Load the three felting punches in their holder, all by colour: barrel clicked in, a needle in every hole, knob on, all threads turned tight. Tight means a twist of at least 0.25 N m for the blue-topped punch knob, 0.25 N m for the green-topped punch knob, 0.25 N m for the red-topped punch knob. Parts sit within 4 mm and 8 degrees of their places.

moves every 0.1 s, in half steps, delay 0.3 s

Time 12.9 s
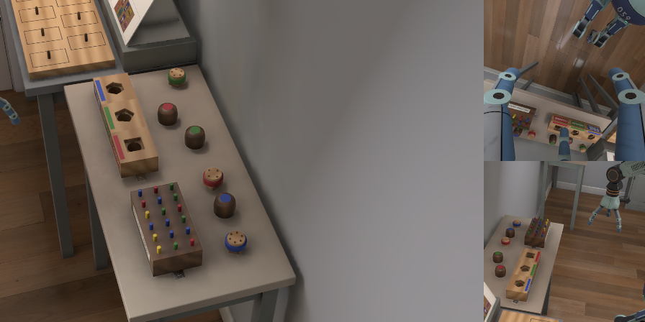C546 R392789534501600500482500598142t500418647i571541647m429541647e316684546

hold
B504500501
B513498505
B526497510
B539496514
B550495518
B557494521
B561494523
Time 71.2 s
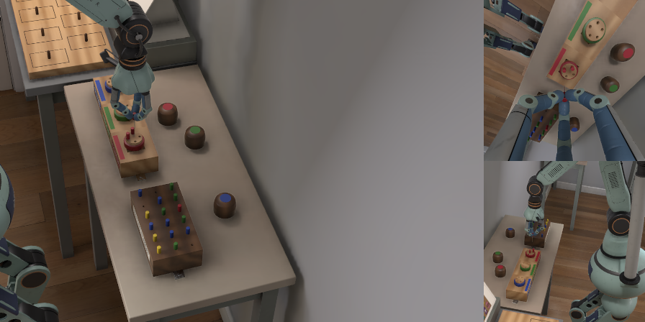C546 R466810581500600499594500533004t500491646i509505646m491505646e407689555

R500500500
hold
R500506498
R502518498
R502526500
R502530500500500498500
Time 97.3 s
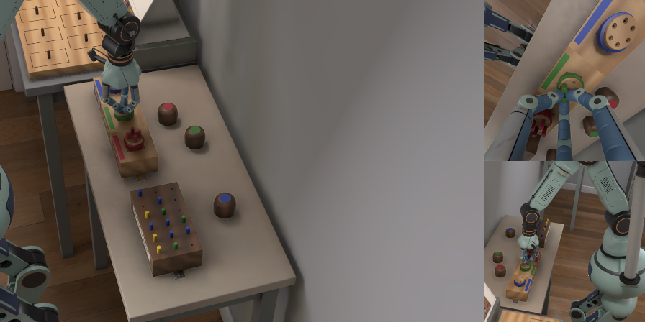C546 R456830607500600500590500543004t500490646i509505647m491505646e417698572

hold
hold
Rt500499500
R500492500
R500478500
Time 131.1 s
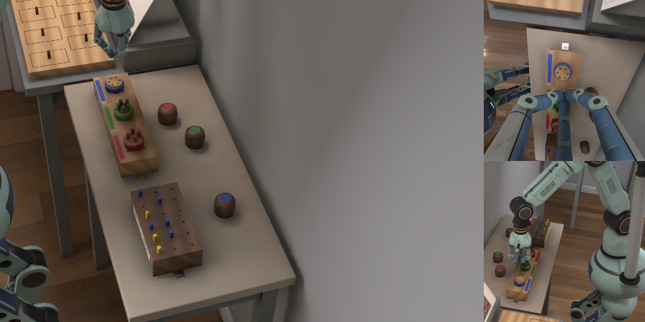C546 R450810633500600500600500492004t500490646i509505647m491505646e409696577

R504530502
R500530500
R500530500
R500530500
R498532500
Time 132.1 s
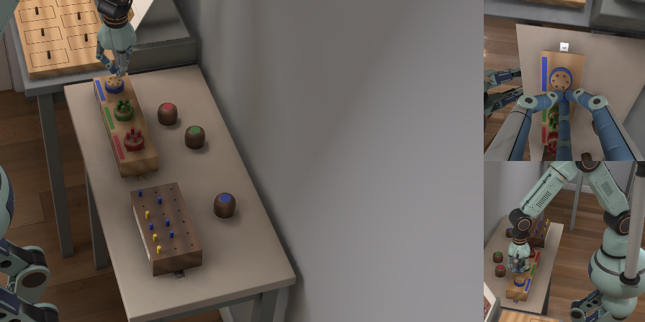C546 R450824634500600500600500492004t500490646i509505647m491505646e414701582

R500508500
hold
hold
R500500500t500504498i494497497m506498497
Rt500501499i498499499m502499499
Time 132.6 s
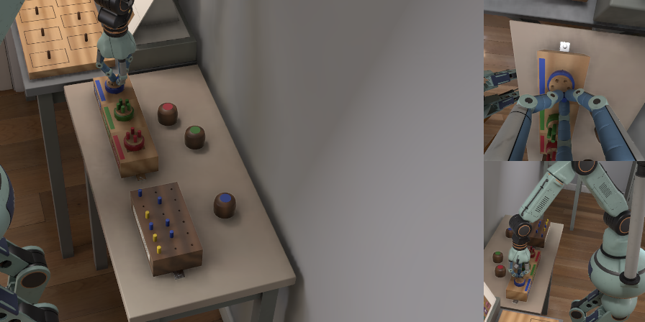C546 R450830634500600500600500492004t500490646i509505647m491505646e416704585

Rt500499500i501501500m499500500
Rt500497500i503502500m497501500
Rt500496500i503502500m497502500
hold
Ri503502500
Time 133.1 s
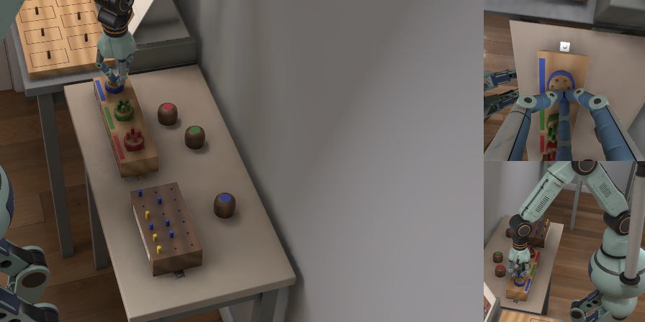C546 R450830634500600500600500492007t500488646i510505647m489506646e416704585

Rm499501500
R500498500
R500484500
R501472494
R507472469
R516478437
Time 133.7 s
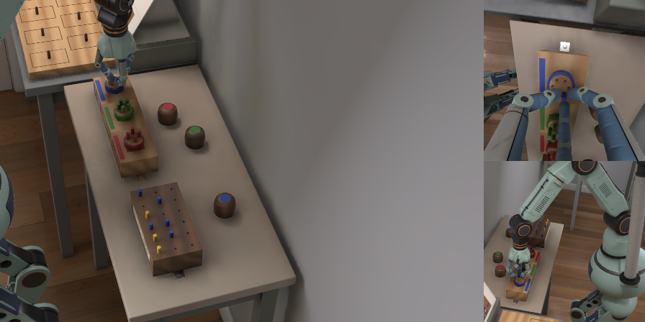C546 R450829634500600500600500492015t500485646i514508647m487508646e416704585

R523486414
R524496404
R524500400
R524500400
R525500398
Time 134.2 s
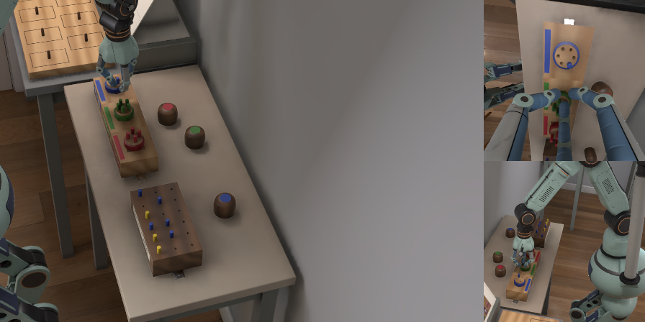C546 R454824619500600501600500492015t500485646i514508647m487508646e414698576

R524500400498498500500
R524500400
R524500402
R524500400
R524500400500500500500
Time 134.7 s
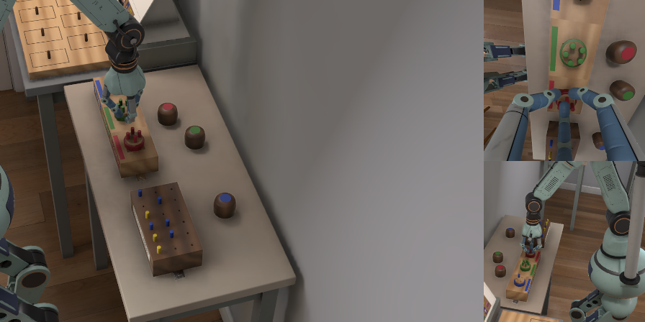C546 R460824591500600501600500492015t500485646i514508647m486508646e414694563

R524500400
R524500402
R526502400
R526506404
R520522420
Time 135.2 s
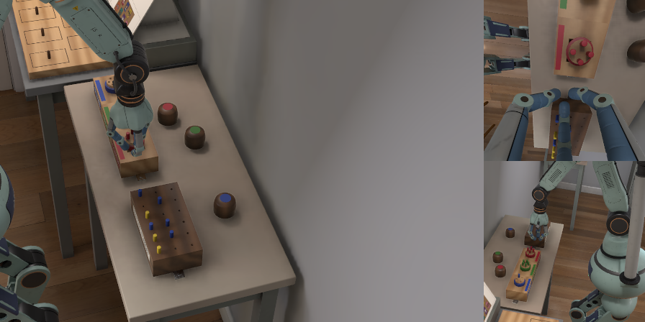C546 R467824564500600501600500492015t500485646i514508647m486508646e415692553

R514536441
R509540469
R503536490
R500528500
R500518502
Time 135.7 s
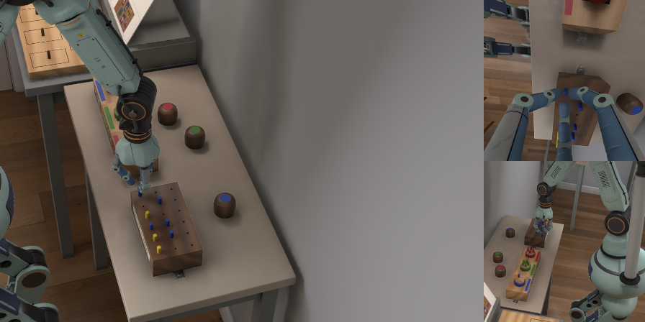C546 R472829542500600501600500492015t500485646i514508647m486508646e421695546

R500510500
hold
hold
hold
R500498502500498500500t500504500i495497499m504498500
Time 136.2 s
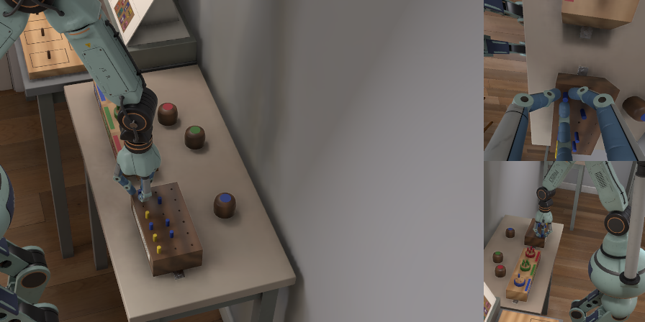C546 R472835542500600500600500493015t500485646i514508647m486508646e427698545

hold
R502498502t500504501i495497500m504498500
Rt500504500i496498500m504497500
R500500500t500504500i500501500m500499500
Rt500501499i497499498m502499498
R500492500t500504498i493496496m507496496
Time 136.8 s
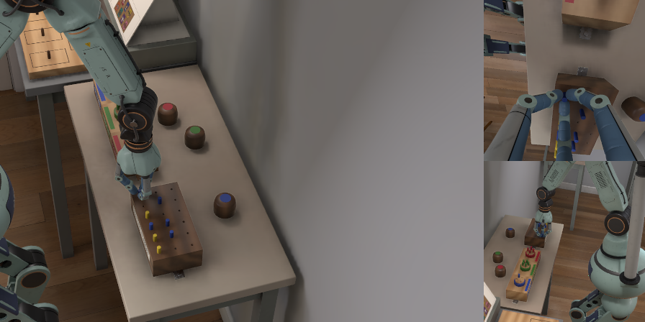C546 R473834542500600500600500493007t500489647i510505647m489506647e426698545

R500482500t500507496i489493494m511494494
R500466500t500508496i489493494m512494494
R500452500
R500438500
R500430504
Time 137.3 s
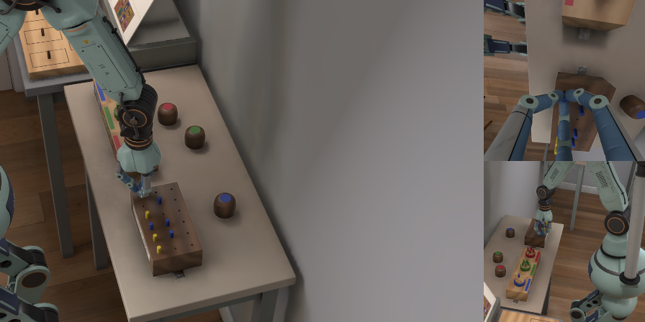C546 R472832542500600500600500493004t500490646i509505646m491505646e425697545

R491430525500498500500
R485434551500496500500
R476458578500494500500
R470486595500494500500
R469498601500494502500
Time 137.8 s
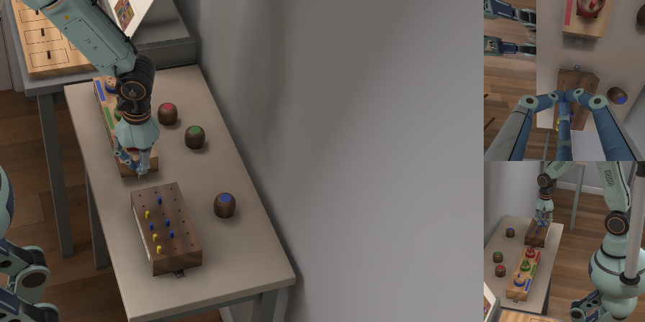C546 R471814546501600500600499494004t500490646i509504646m491505646e412690546

R467500603500494502500
R467502603502494500500
R467502605502494500500
R467502605502494500500
R467502605502494500500
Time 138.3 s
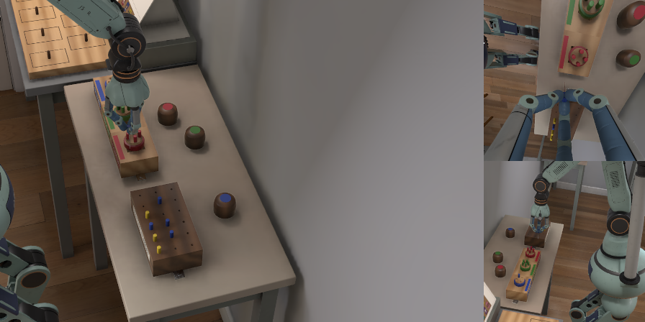C546 R463810572500600499600500500004t500490646i509504646m491505646e404688551

R469502605502494500500
R469502603502494500500
R467502603
R467500605502496502500
R467502603502494502500
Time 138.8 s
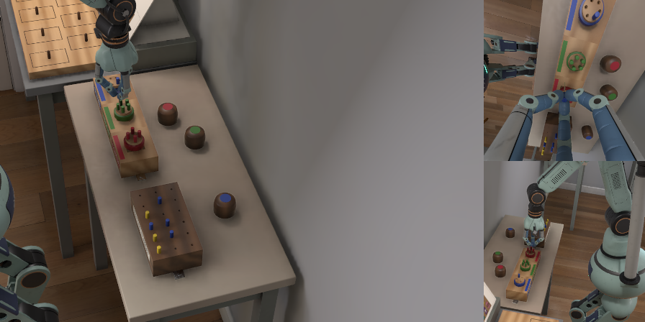C546 R454810601501600499600499506004t500490646i509504646m491505646e404689559

R469502601502494500500
R475502584502494500500
R482500562502494500500
R489500533
hold
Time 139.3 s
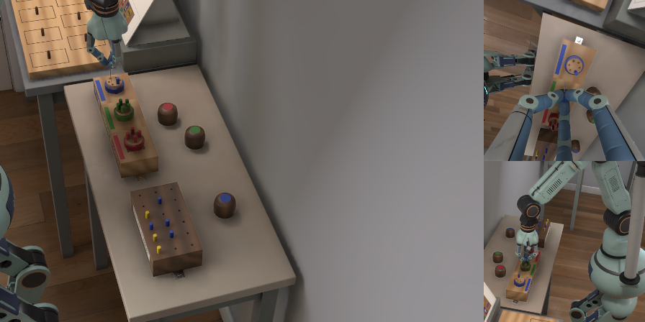C546 R446810628500600499599500510004t500490646i509504646m491505646e406693572

hold
Rt500508496i489495494
R502502500
R500512500
R500524500
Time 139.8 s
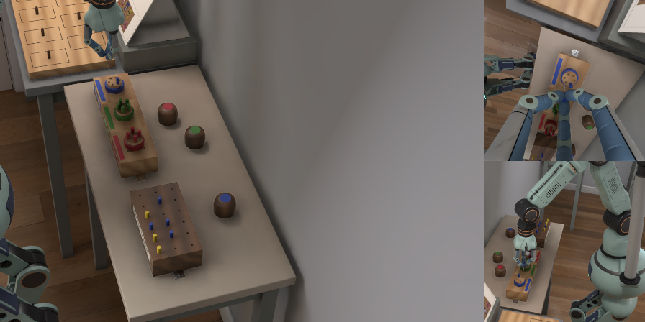C546 R444810635500600500599500512004t500490646i509504646m491505646e407695576

R500530500
R500530500
R500530500
R500530498
R500532500
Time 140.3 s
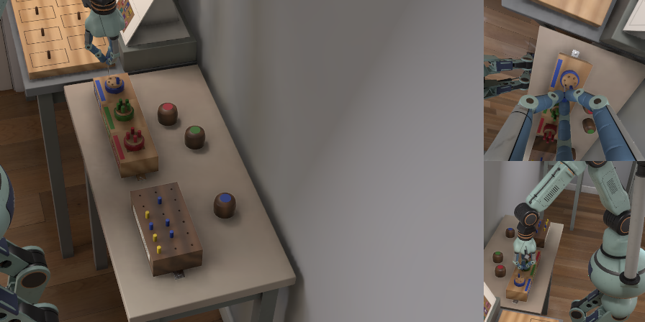C546 R444815635500600500599500512004t500491646i509505646m491505646e408697578

R502534500
R502536500
R500536500
R500528500
R500520500
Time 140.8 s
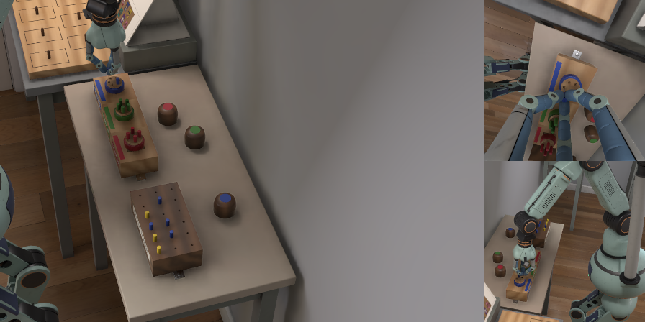C546 R444824635500600500599500512004t500491646i509505646m491505646e411700582

R500510500
hold
hold
Rt500506497i492496496m508495495
Rt500502499i497499499m503498499
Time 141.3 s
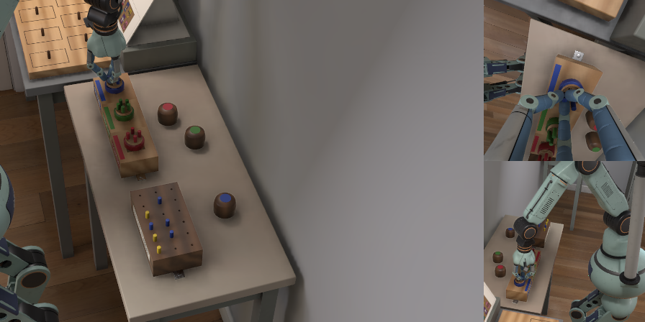C546 R444830635500600500599500512004t500491646i509505646m491505646e413703585

Rt500499500i501501500m499501500
Rt500497500i503502500m497502500
Rt500495500i504502500m496502500
Rt500496500m497502500
hold
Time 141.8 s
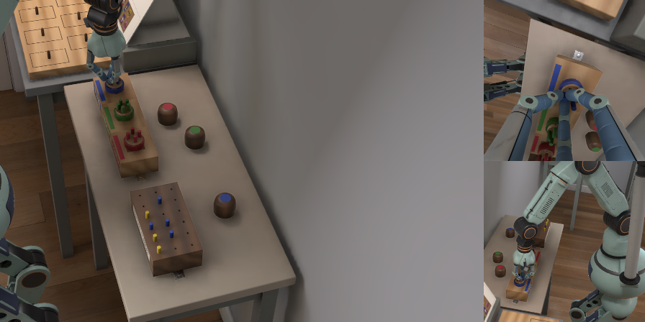C546 R444830635500600500599500512006t500489647i510505647m489506647e413703585

Rt500499500i501501500
R500498500t500499500
R500484500
R503472494
R513472467500498500500
R527478436500496500500
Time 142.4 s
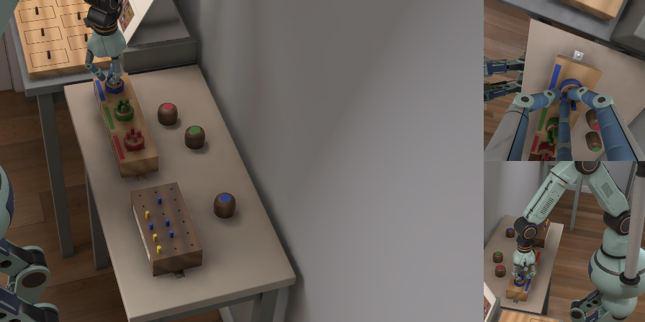C546 R444830635500600500599500512015t500485646i513508647m486508647e413703585

R535486415
R538496405500498502500
R540500402500496500500
R542500400498496500500
R540500400498496500500
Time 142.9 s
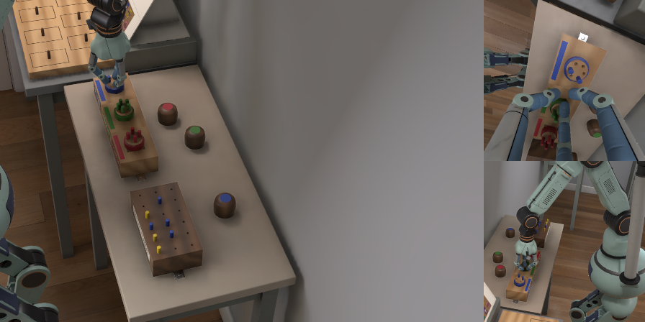C546 R449824623500600501599500514015t500484646i513508647m486508647e412697576

R540500402
R540500402498498500500
R540500402498496500500
R542500400
R542500402498498500500
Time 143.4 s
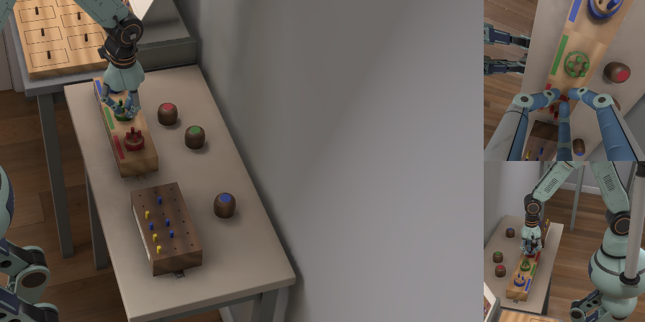C546 R460824595500600501598500517015t500484646i513508647m486508647e414694564

R540502402498496500500
R540502400
R542500402500498500500
R542500402500496500500
R540500402
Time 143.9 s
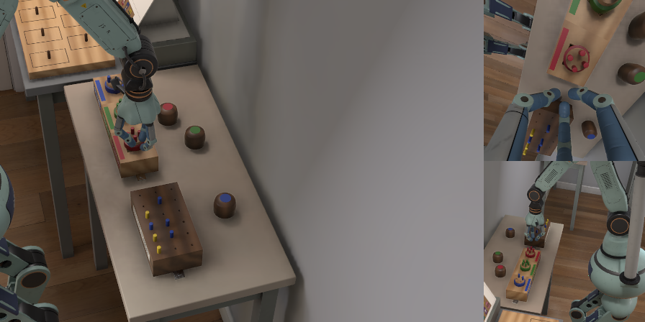C546 R471824568500600501598500520015t500484646i513508647m486508647e418694554

R540500402498498498500
R542500404498498498500
R540506406498496500500
R534522421498496500500
R524538442
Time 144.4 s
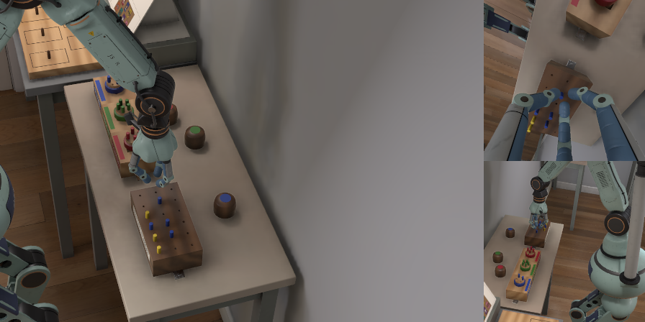C546 R482824540500600501597500523015t500484646i513508647m486508647e424697544

R513540469498498500500
R505534490
R500526500
R500518502
R500510502
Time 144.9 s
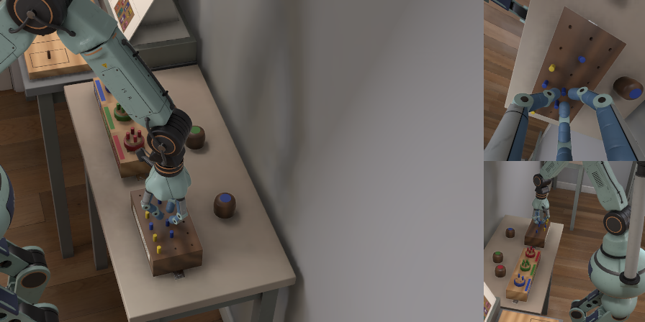C546 R490830522499600501597500526015t500484646i513508647m486508647e433704536

hold
R500500500
hold
Rt500505500i495497500m505497500
R498500498
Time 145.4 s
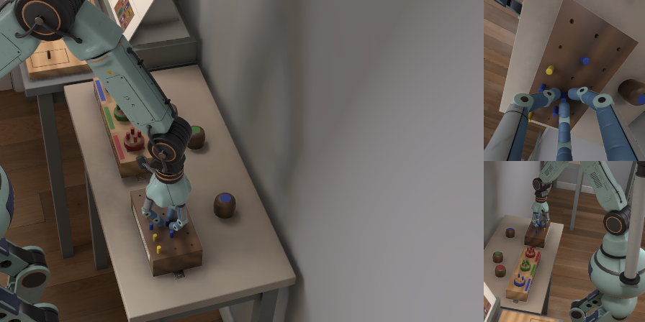C546 R490835522500600500597500526015t500484646i513508647m486508647e436706536

R496498498t500505500i495497500m505497500
R498498498t500505500i495497499m505497499
Rt500501499i497498498m503498498
Rt500504498i493496496m507496496
Rt500507495i489494493m510494493
R500492500t500509495i488494493m511493493
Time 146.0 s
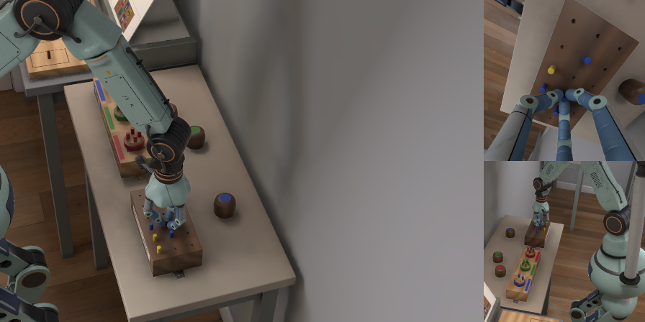C546 R490834521500600500597500526005t500489647i509505648m490506648e436705536

R500482500
R500466500
R500452500m511494494
R500438500
R498432504
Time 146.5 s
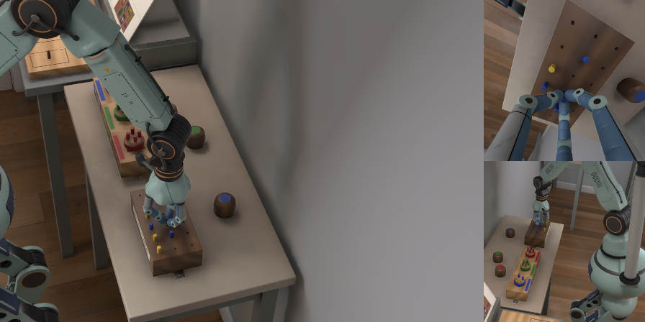C546 R490832521500600500597500526004t500490646i508505646m491505646e435705536

R490428523
R481434548
R470458575500498500500
R464486593
R462496601500498500500
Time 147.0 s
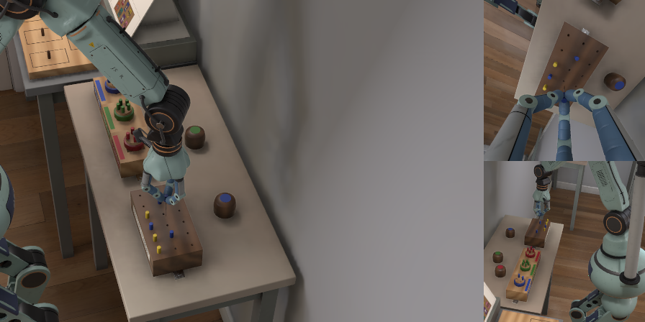C546 R488814525500600500597500526004t500490646i508505646m491505646e424697538

R462500601
R460500598502498500500
R460500598
R462500599502498500500
R462500599
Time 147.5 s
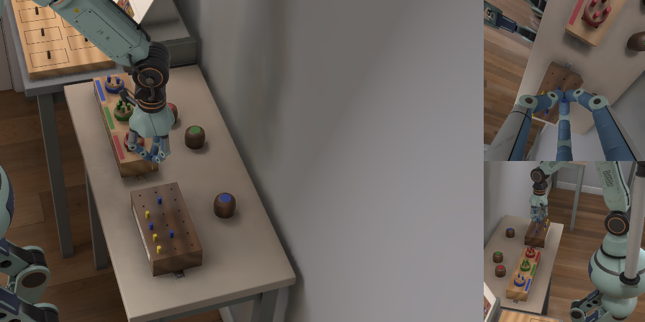C546 R478810550501600499596500528004t500490646i508505646m491505646e413691547

R462500601502498502500
R462500601502498502500
R462500601500498500500
R462500601502498500500
R462500601502498500500
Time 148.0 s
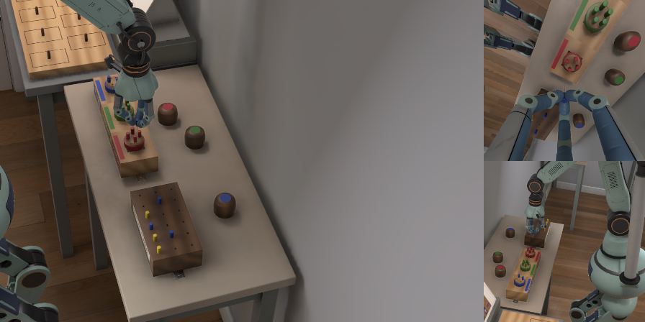C546 R467810578500600500596500529004t500490646i508505646m491505646e408689554

R462500599502498500500
R462502599
R462502601502498500500
R462500599
R464500597502498500500
